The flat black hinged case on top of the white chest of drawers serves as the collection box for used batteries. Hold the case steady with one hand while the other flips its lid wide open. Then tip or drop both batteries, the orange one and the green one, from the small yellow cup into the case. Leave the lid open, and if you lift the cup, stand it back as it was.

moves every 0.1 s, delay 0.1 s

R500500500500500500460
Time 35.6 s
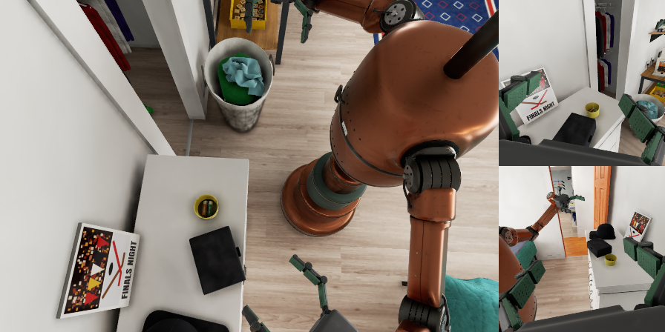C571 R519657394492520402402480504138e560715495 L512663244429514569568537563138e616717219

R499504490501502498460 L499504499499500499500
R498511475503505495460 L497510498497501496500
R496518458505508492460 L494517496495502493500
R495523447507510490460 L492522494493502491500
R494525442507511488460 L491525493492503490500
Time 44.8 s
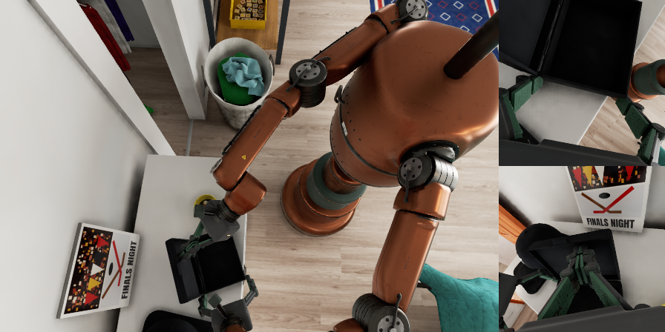C571 R458714259434550445444516581000e541677373 L484748236484586548595500533135e580699221

R532502527501497503500
R535506539501495503540
R532510549502494503540
R524512555502494503540
R518513558502494503540 L502494496
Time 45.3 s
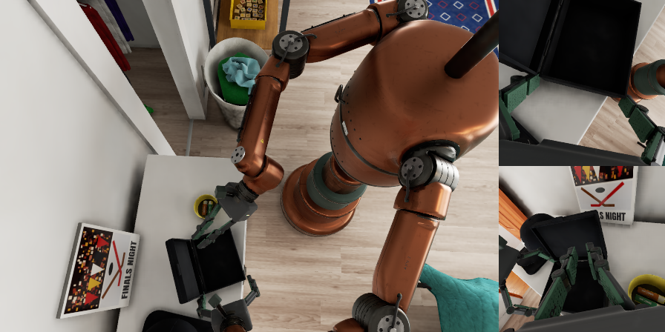C571 R470716275435547441438512578029e527676400 L484748236484586548595500533138e580699221

R515514559502494504540e485503568 L504485489
R514515560503493504540e490502566 L507471483
R514514559503493504540e494504566 L510459479499498500500
R513517557502493504540e498506563 L513452480499493499500
R511522554502493505540 L516451482499486499500
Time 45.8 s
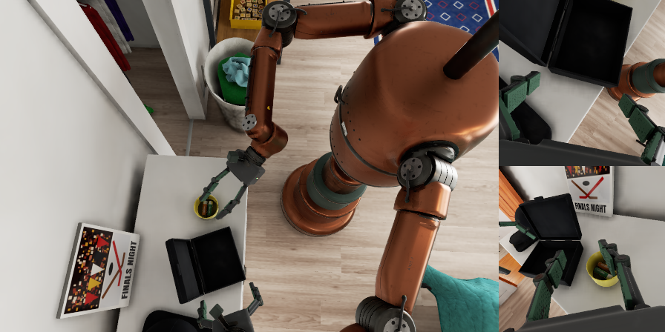C571 R476723300438544436430505571074e523678429 L487736229482587547594500535138e582692219

R507529540502493505534 L519458486499482498500
R501533523502494504500 L519464489499479498500
R498527508 L517472493500481498500
R498517502501498501500 L513479494500484498500
L508487496500489498500
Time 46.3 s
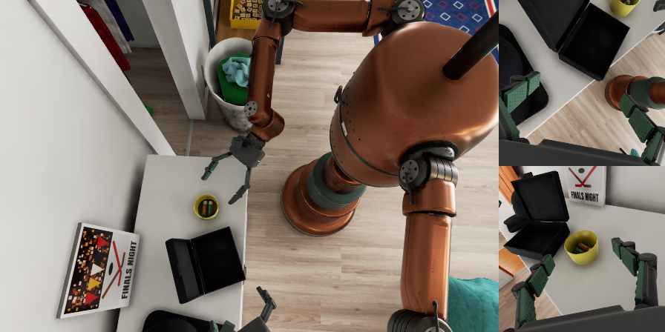C571 R477734310440542432425500566108e524685440 L495721224473588539580498560138e597681214

L504492499
hold
hold
hold
hold
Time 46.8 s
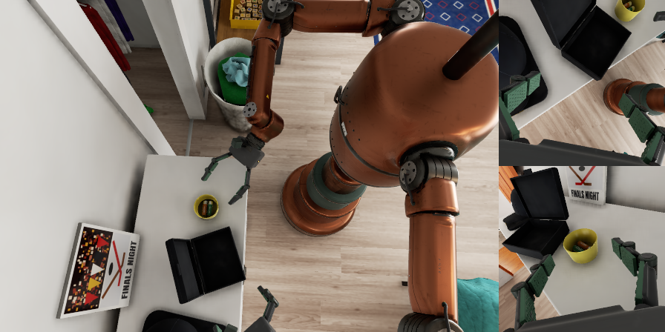C571 R477735310440542432425500566108e524686440 L496719224472588537577498564138e598678214

hold
R500499501
L501500500
hold
hold
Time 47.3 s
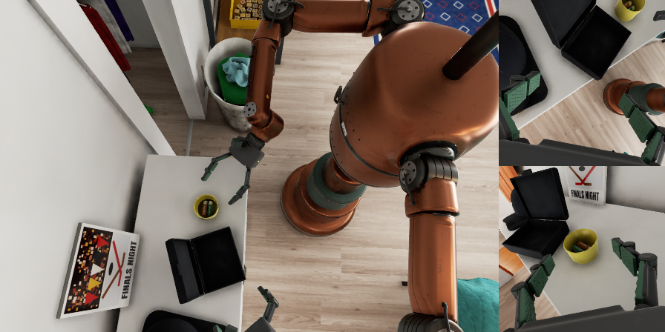C571 R477734310440543432425500566108e524685440 L496719224472588538577497564138e598679214

hold
hold
R495506494
R490512487
R486519480
R484520477500500500492
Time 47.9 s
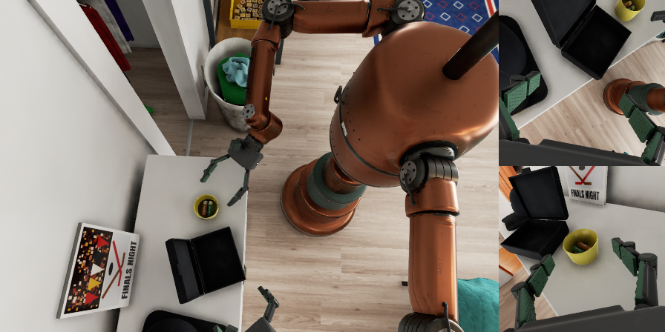C571 R475736309440543432425500566108e524687438 L496719224472588538577497564138e598679214

R484520478
R485516481500500501482e500506474
R487512486e500503478 L501499501
R490507489e501503485
R494504494e501504492
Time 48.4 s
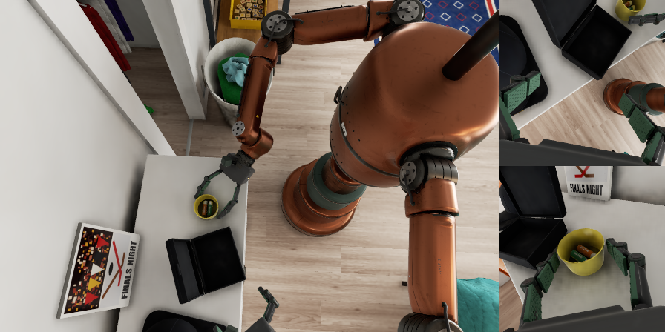C571 R468744299440542432425500566089e524691426 L496719224472588538577497564138e598679214

Re500501495
hold
R500499500500500500481
hold
hold
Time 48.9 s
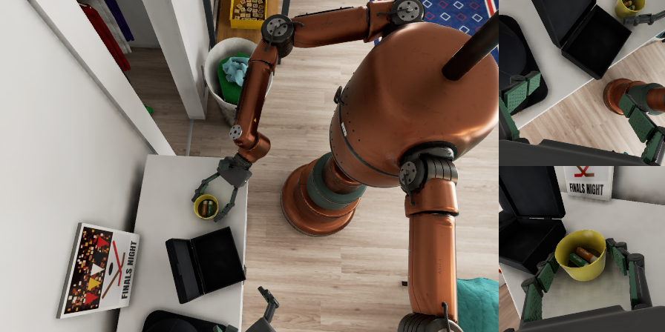C571 R467745298440542432425500566088e524691425 L496719224472588538577497564138e598679214

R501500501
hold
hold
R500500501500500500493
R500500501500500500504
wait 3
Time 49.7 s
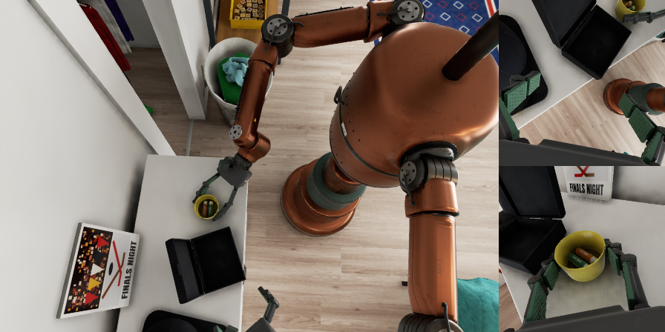C571 R467745298440542432425500566076e524691425 L496719224472588538577497564138e598679214

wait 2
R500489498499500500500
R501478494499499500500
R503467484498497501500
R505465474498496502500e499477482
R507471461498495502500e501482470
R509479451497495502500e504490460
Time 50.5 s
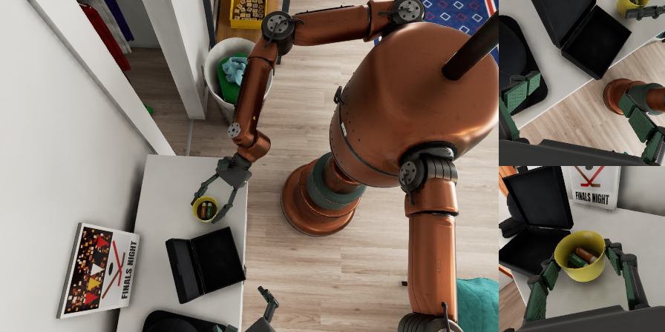C571 R468736293442541430423500564077e523686422 L496719224472588538577497564138e598679214

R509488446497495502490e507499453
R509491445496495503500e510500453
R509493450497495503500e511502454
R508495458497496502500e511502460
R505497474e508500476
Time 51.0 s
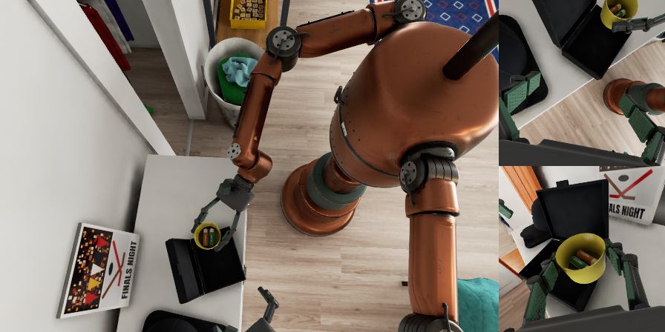C571 R471730270446536424418500558078e527682403 L496719224472588538577497564138e598678214

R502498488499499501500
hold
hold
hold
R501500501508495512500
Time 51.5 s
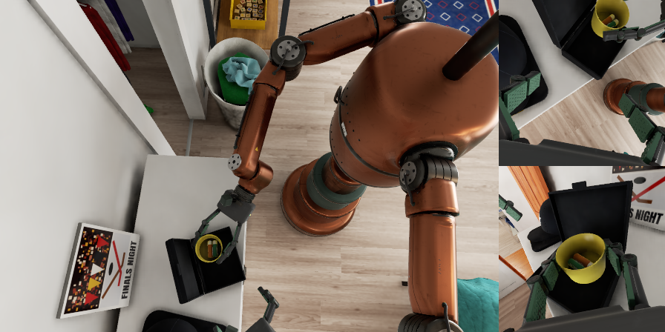C571 R472729264447534422417500556077e529682396 L496719224472588538577497564138e598679214

R501500501517489525500
R501499501526483538500e504465486
R500499501530481543500
R500499501531481543500
R500500501528483539500
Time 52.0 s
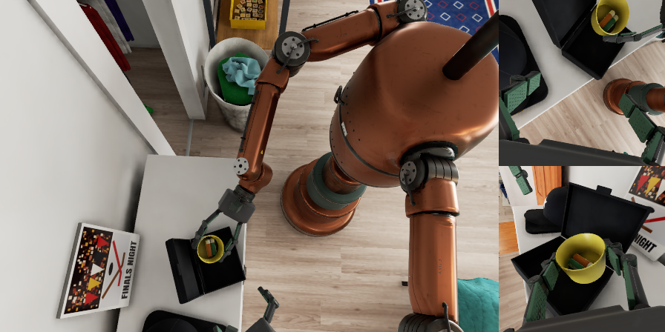C571 R473730263448534422420448531077e531670391 L496719224472588538577497564138e598678214

R499500499522486532500
R498500498517489525500e506491487
R496500497514492520500e504500491
R496499497513493518500e503502493
R497499496512492518500e504500492
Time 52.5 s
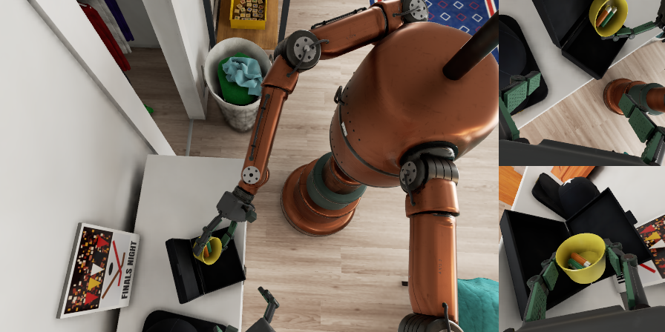C571 R472730263447534422446416499077e533666387 L496719224472588538577497564138e598679214

R499498496512492518500e504498492
R500497496512492518500e503499494
R500496496512493518500e503499494
R501497497512492518500e502499494
R501498497512492518500e503498493
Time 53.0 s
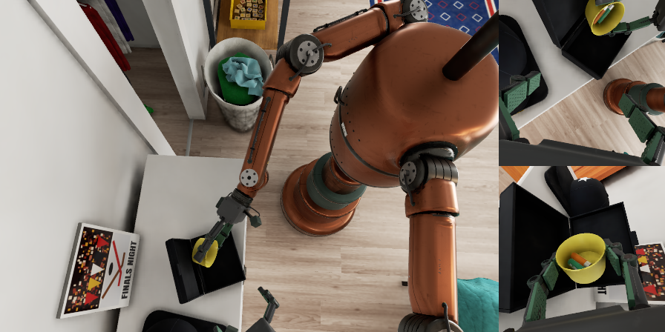C571 R471729261447534422472407478077e535665384 L496719224472588538577497564138e598679214

R501498497513492518500e504497494
R502498497513492518500
R502498497512492518500e503498495
R503498497512492518500e502499496
R503499498512492518500e502499497
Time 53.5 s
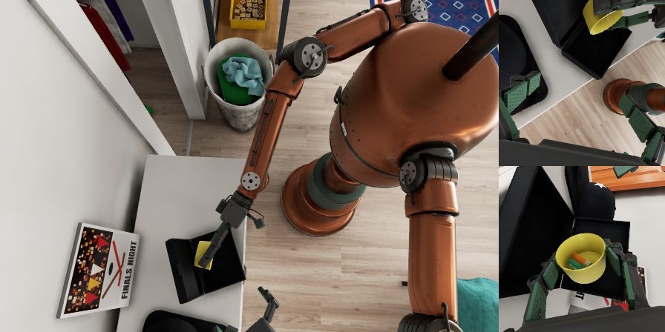C571 R471729259447534422505410457077e537664381 L496719223472588538577497564138e598679214

R504499499512492517500e502497498
R504499499511493516500e502497498
R504499499509494513500e501498499
R503500500506496509500
hold
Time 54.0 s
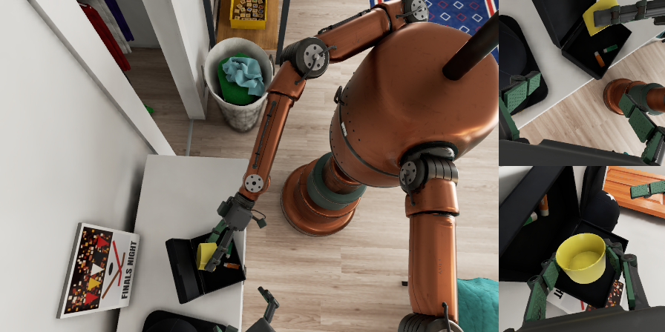C571 R473728258447534422529421446077e537663380 L496719224472588538577497564138e598678214

hold
R500499501
hold
hold
R501500500489507484500
R501500501479514468500
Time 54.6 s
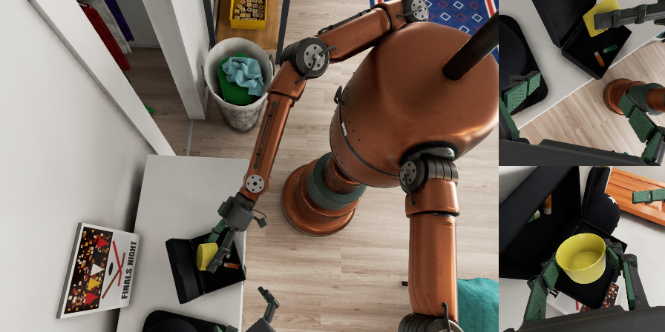C571 R473728258447534422529421446077e537664381 L496719224472588538577497564138e598678214

R500499501470519457500
R499498502468520455500
R498499502467520454500
R499499501467520454500
R500499501467520454500
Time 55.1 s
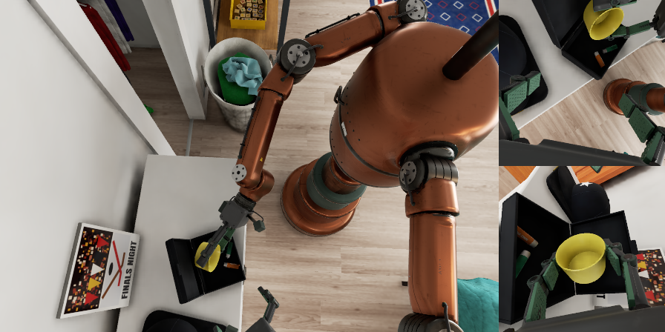C571 R473729258447535423464408483077e533675387 L496719224472588538577497564138e598678214

R500499501467520454500e498547514
R499499501468521454500
R499500501468521454500
R500500500468521454500
R500500504469520457500
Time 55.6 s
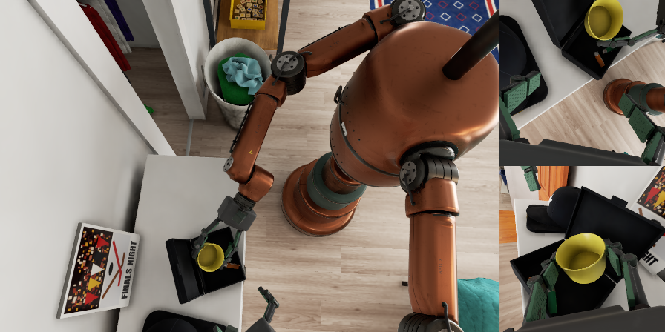C571 R473728258448535422417460538077e532694392 L496719224472588538577497564138e598678214

R497501520479516470500
R495503540490510485500e494526535
R492504555498507494500
R492506561502505497500
R492508561503504498500
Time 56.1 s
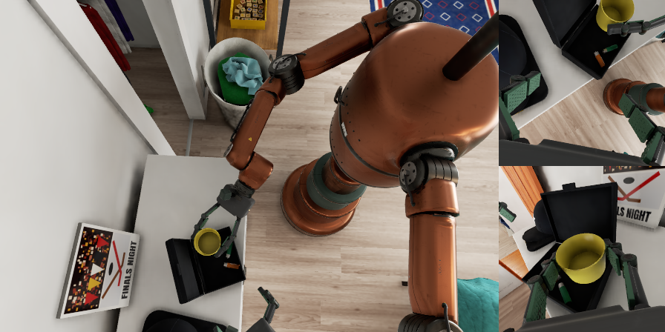C571 R471730271445536425420501559077e532709402 L496719224472588538577497564138e598679214

R493511559504504498500
R494519553503504498500
R495526546503504498500
R496530533503503499500e504513525
R498528519
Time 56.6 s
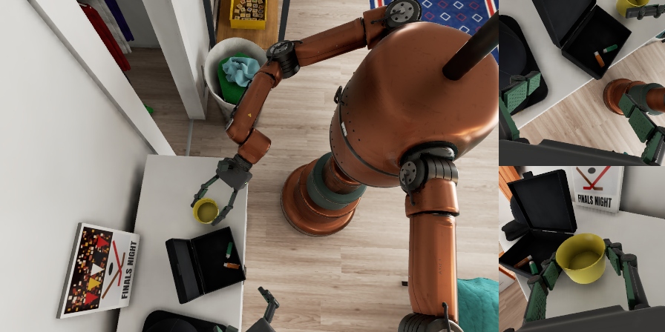C571 R467738296441541431424501565077e532717425 L496719224472588538577497564138e598679214

R500522508501501500500
R500517503
R500510501
hold
hold
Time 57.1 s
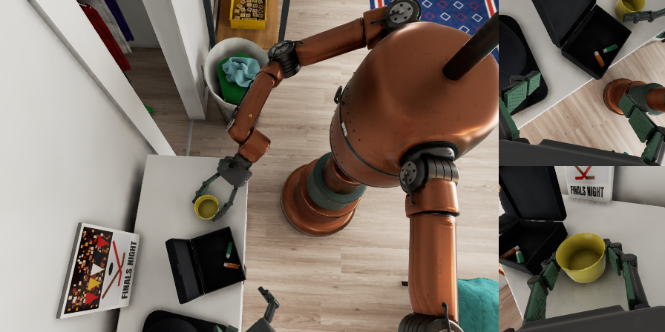C571 R467744297440541431425501566077e533720426 L496719224472588538577497564138e598679214

hold
R500505501501500500527
hold
R500504501501500500500
hold
hold
